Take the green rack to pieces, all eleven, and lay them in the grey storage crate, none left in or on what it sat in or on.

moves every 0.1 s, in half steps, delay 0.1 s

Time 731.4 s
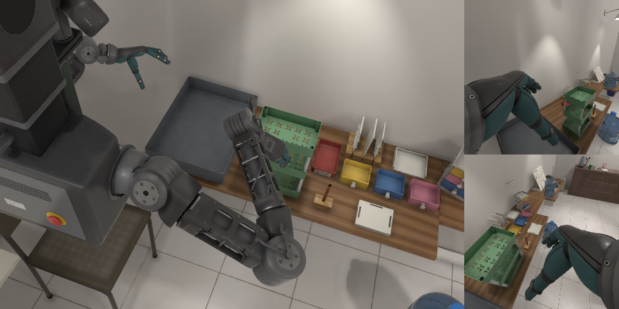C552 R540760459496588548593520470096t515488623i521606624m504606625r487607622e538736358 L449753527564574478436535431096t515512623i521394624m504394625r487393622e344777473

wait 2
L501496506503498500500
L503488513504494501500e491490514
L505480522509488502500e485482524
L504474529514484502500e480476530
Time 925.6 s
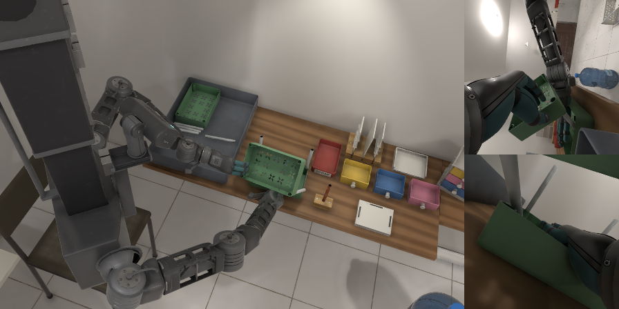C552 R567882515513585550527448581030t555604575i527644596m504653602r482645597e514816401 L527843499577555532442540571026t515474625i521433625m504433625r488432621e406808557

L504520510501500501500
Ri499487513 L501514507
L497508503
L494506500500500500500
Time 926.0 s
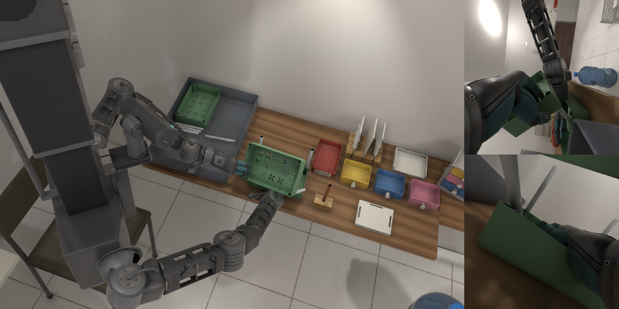C552 R567882515513585550527448581030t555604575i527644596m504653602r482645597e514816401 L530846501577555532442540571026t515474625i521433625m504433625r488432621e407810557

hold
Lt500494500i500505500m500505500r500504500
hold
Li500505500m500505500r500504500
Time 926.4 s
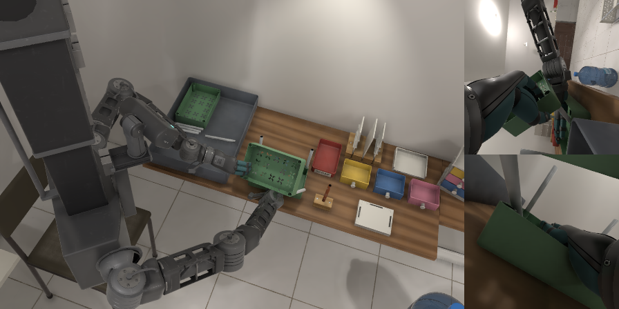C552 R567882515513585550527448581030t555604575i527644596m504653602r482645597e514816401 L530847502577555532442540571021t515471625i521435625m504435625r488434621e407810557

Lt500495500i500505500m500505500r500504500
Lt500495500i500505500m500505500r500504500
Lt500495500i500505500m500505500r500504500
Ri499486514m501499502 Lt500495500i500505500m500505500r500504500
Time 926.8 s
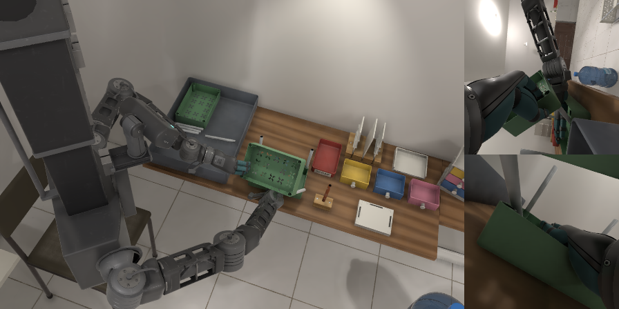C552 R567882515513585550527448581030t555604575i527644596m504653602r482645597e514816401 L530847502577555532442540571008t515465625i521441626m504442625r488439621e407810557

Lt500500499i500505500m500505500r500504500
Lt500501500i500506500m500505500r500504500
Ri499486513m500496504 Lt501491497i500504498m500502499r500508500
Rm500495505r500492509 Lt503474490i499513494m500505497
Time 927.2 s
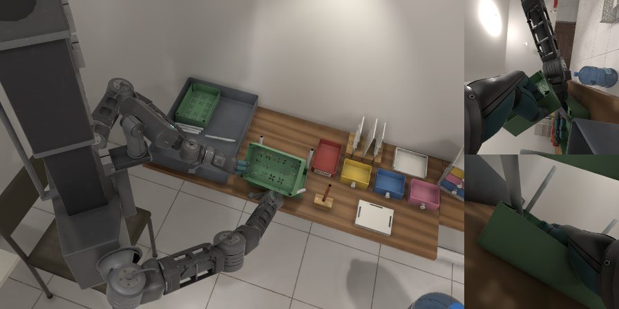C552 R567882515513585551527448581031t555604575i527644596m505655600r482644598e514816401 L530847502577555532442540571002t515464625i521447626m504447626r488444621e407810557

Ri499486513m500497504 Lt505460479i498519489m501509494
Ri499486513 Lt506459476i498523487m501511493r501507497
Rm500498502 Li497524487m501512493r501509496
Rm500495505 Lt505462477
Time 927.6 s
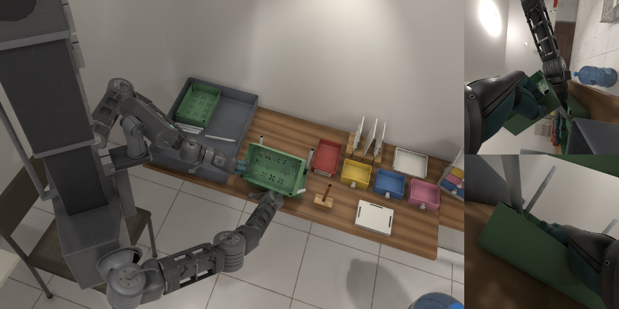C552 R567882515513585551527448581030t555604575i527643597m505655600r482646597e514816401 L530847502577555532442539571000t516459623i521447625m505447625r487447622e407810557

Ri499487512m499494506
Rm499493507 Lr502508496
Ri499488511m499496504
Rm499493507 L492496497
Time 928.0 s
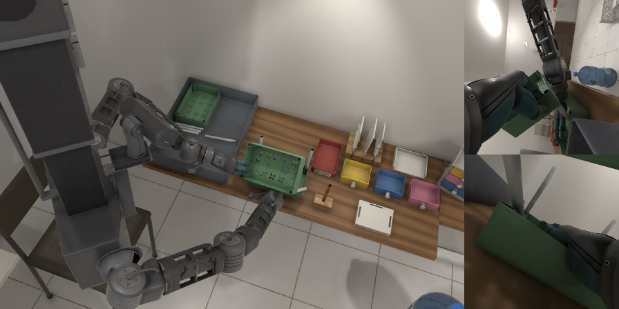C552 R567881515514585552527447580029t555604575i527641599m505655601r482645598e514817401 L530847502577555532442539571000t516459623i522447625m505448625r488449622e407810557

Rm499496503 L490488496
Ri499489510m499492507 L490478493
Ri499490510m499496503 L490472493
Rm500492506r499492508 L489468491
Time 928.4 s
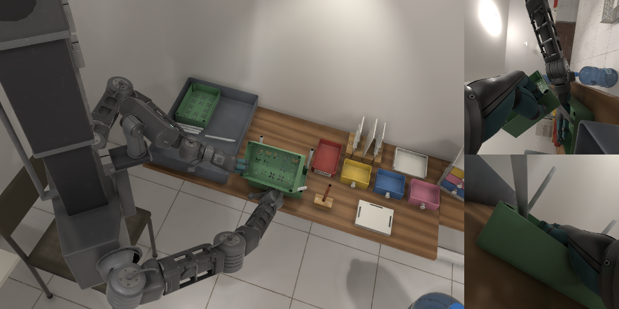C552 R567881515514585552527447580029t555604575i527641599m504654601r482644598e514817401 L529843501577555532442539571000t516459623i522447625m505448625r488449622e406808557

Rm500495502 L487468493
Ri499490510m500494503r499492508 L492466497494500503500
Ri499490510m499498499r499493507 L496464501489500506500
Rm499501498r500492508 L501460507484498510500
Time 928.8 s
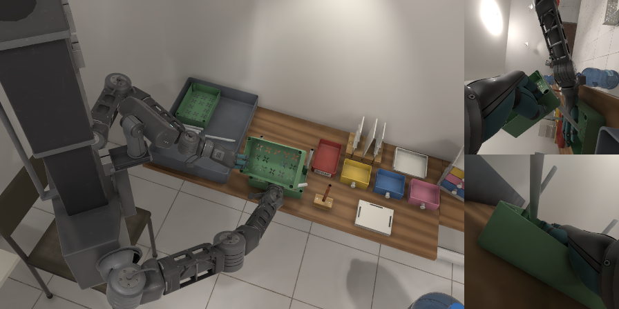C552 R567882515513585551527448581028t555604575i527644596m504649604r482645597e514816401 L528835500576557531441540570000t516459623i522447625m505448625r488449622e406805558

Rm500502499 L506458511480496514500
Ri499488512m500502501 L508456514479496515500e506456503
Re486520514 L507458516477496517500e506452500
Rm500501500r500491509 L507458516474496517500
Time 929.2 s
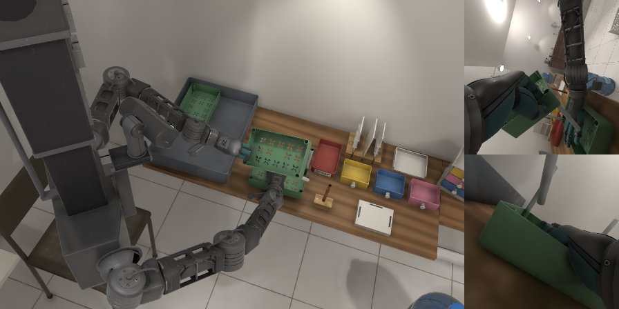C552 R567882515513586550527448581030t555604575i527644596m504652602r482646596e514816401 L531826503569569524435543563000t516459623i522446625m505448625r488449622e406797558

Rm501499502 L507462516474496517500
Ri499488512r500491509 L507466513477496517500
Rm501499502r500491510 L506470511477498517500
Ri499487513m500500501r500490510 L506478511474498517500
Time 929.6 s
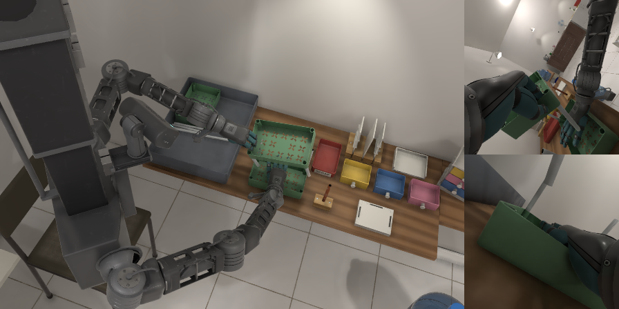C552 R567882515513585550527448581030t555604575i527644596m504654601r482645597e514816401 L533817507557581511427544552000t517459623i522446625m505448624r488449622e408787558

Rr500491510 L504484513474496517500t503462478m500511494r501508496
Rm500499501 L503488511477496517500
Rm500497503 L504488510477496517500
Rm500496505 L504488510477496517500
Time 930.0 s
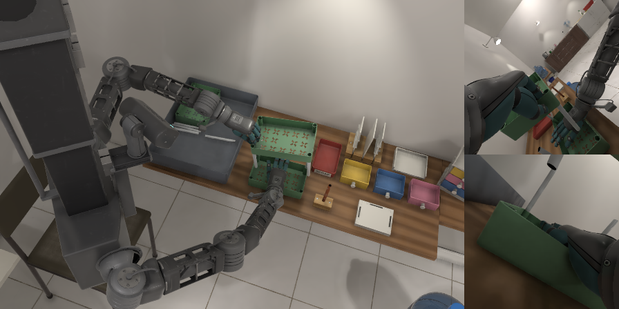C552 R567882515513585551527447581031t555604575i527643597m504656599r482645597e514816401 L535814509546589497420543542000t517459623i522446625m505448624r488450621e410784557

Rm500495506 L503490509480496514500
Rm500494506 L500494506484498510500
L497498503490500507500
Ri499489511m500494506 L496500501
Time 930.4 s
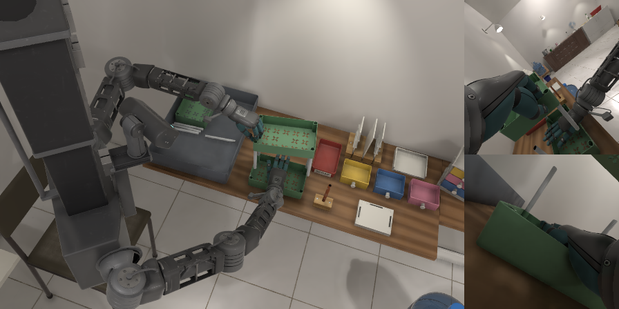C552 R567882515514585551527447580030t555604575i527642598m504655600r482644598e514817401 L536812511539591487416541536000t517459624i522446625m505448624r488451621e412784557

Rm500497502r500492508
Ri499490510m500493506
Rm500497502
Ri499490510m500493505r499493507
